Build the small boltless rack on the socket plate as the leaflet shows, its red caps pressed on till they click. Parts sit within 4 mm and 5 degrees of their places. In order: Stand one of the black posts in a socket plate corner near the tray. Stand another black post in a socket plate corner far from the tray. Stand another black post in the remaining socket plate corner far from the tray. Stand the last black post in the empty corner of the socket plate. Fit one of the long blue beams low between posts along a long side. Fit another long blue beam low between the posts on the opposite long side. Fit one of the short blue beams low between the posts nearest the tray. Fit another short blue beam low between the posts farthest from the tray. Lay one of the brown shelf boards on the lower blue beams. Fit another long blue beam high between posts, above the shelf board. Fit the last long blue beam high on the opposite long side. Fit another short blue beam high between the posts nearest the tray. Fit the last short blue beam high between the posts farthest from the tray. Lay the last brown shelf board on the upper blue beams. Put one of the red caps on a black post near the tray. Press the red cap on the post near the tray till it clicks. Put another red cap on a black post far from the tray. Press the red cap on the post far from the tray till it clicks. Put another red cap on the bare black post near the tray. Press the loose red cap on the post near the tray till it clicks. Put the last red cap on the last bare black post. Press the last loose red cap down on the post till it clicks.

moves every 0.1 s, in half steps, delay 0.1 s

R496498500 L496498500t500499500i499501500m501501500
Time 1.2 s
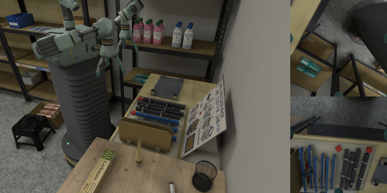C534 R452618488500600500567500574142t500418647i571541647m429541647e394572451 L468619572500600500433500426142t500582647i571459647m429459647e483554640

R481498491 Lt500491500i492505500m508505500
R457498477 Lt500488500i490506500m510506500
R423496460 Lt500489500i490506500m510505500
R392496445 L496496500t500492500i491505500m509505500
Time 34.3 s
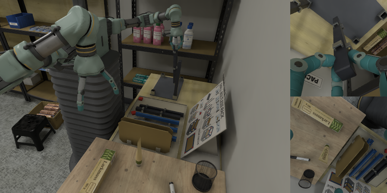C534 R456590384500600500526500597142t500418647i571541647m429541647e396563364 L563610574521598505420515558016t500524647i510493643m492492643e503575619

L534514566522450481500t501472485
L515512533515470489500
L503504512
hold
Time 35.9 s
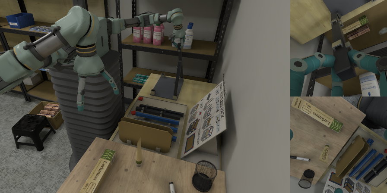C534 R456590384500600500526500597142t500418647i571541647m429541647e396563364 L570614587527593523408518534016t500524647i511493642m492492643e503576619

L513506518500496500500
L503506507
L496506502
L493504499
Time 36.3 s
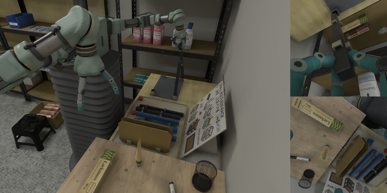C534 R456590384500600500526500597142t500418647i571541647m429541647e396563364 L573616590526594524407518531016t500524647i511493642m492492643e504577619

L489502496
L484500494
L482498493
L482498495
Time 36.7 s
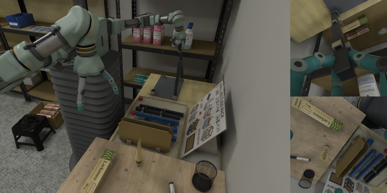C534 R456590384500600500526500597142t500418647i571541647m429541647e396563364 L572617590526593524407518531016t500524647i511493642m492492643e503577619

L494498496499500503500
L507500501497500508500
L523500507495500513500
L532500512494500516500
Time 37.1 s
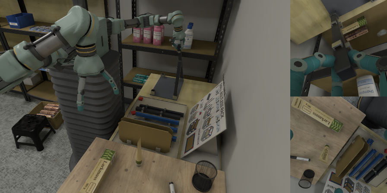C534 R456590384500600500526500597142t500418647i571541647m429541647e396563364 L571617589525594523407517531016t500524647i510493642m492492643e503577619

L539500513494500516500
L541502514494500516500
L544504515495502518500e537474444
Re500496500 L545506517497502517500e539472439
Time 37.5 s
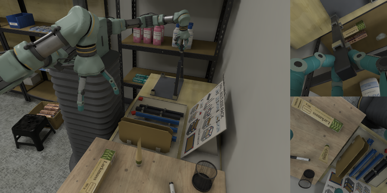C534 R456590384500600500526500597142t500418647i571541647m429541647e396563364 L579618592514597519405508531016t500524647i510493642m492492643e510575611

L538508516497500512500e534478443
L530514513497500508500e526492451
L517516508e520498467
L509516505e511498480
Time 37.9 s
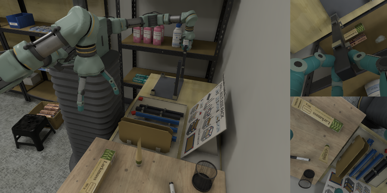C534 R456590384500600500526500597142t500418647i571541647m429541647e396563364 L585621594506598517405501531016t500524647i510493642m492492643e514572603

L499510503500500500500e506504489
Le507502490
L496498502
hold
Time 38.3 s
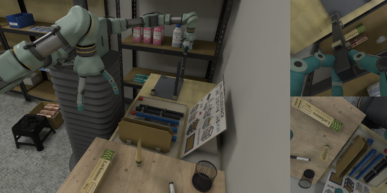C534 R456590384500600500526500597142t500418647i571541647m429541647e396563365 L586623595506598517405500531016t500524647i510492642m492492643e515572603

hold
L498502501t500478489i496509496m501509497
Lt500492497i499504499m500504499
Lt500501500i501500500m499500500
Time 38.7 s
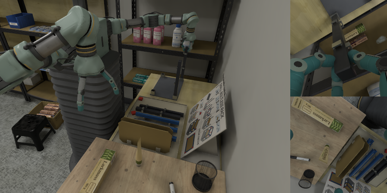C534 R456590384500600500526500597142t500418647i571541647m429541647e396563365 L586623594506598517405500531016t500524647i510492642m492492643e515572603

Lt500503500i503500500m498500500
Lt500503500i504499500m496499500
Lt500503500i505498501m495498501
Lt500504500i509496503m486495503
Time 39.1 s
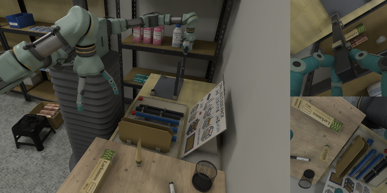C534 R456590384500600500526500597142t500418647i571541647m429541647e396563365 L586624594506598517405500531022t500528647i513491642m490491643e515573603

Lt500502499i509496503
Lt500499499i508497503m490497502
Li505498502m495498501
L495496502i503499501m497499501
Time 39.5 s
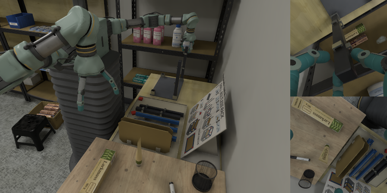C534 R456590384500600500526500597142t500418647i571541647m429541647e396563365 L586624594506598517405500531038t500530646i522487646m478486646e515573603

Li502499501
hold
hold
L497470499i501500500
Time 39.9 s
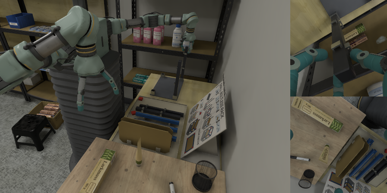C534 R456590384500600500526500597142t500418647i571541647m429541647e396563365 L586623595506598517405500531040t500529646i524486647m476486647e514573603

L496440500t500501500i499501500m500501500
L496414500500508500500t500495499i493504498m507504498
L491412500500522500500t500498500i499501500m501501500
L479432492500554500500t500493498i491505496m509505496
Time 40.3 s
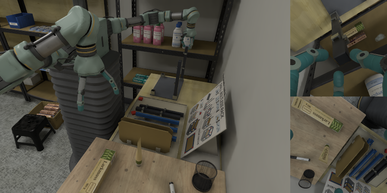C534 R456590384500600500526500597142t500418647i571541647m429541647e396563365 L586612595507598516407500536033t500526646i521488646m479488646e514565602

L463462486501582502500t500501501i503498501m497499501
L446494478502602504500i503498501
L436514469501610506500m495497502
L428530462501612506500
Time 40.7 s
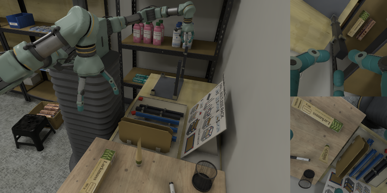C534 R456590384500600500526500597142t500418647i571541647m429541647e396563365 L578608590513598512440499580036t500526647i522487646m477487646e507564613

L424540453501610506500
L421546445501610508500
L419548440502610510500
L419550435502610510500
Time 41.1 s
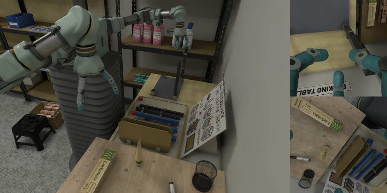C534 R456590384500600500526500597142t500418647i571541647m429541647e396563365 L567615582514599504496496600037t500527647i523487647m477486647e502567620

L419554431502610510500
L417556425504610509500
L417558421504610509500
L417558416503610507500
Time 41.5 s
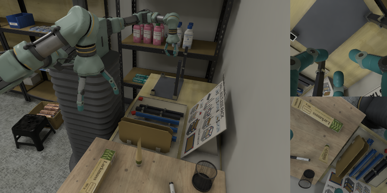C534 R456590384500600500526500597142t500418647i571541647m429541647e396563365 L550626568509600498567495574038t500527647i523487647m477486647e500572623

L417558412503610507500
L417558406503610507500
L418560403503610507500e546514445
L420560398503610507500e552512435
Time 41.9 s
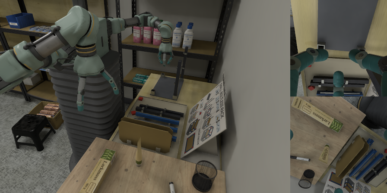C534 R456590384500600500526500597142t500418647i571541647m429541647e396563365 L536637551502600497599498514038t500527647i523487647m477486647e505575617

L422560397502612505500
L423562394502612504500
L424562392501610502500
L425562389501610502500
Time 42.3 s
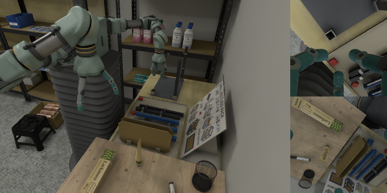C534 R456590384500600500526500597142t500418647i571541647m429541647e396563364 L522649532498600499585501447038t500527647i523487647m477486647e515578601

L427562390501610502500
L432564390500610500500
L438566394497610499500
L444572402495608498500
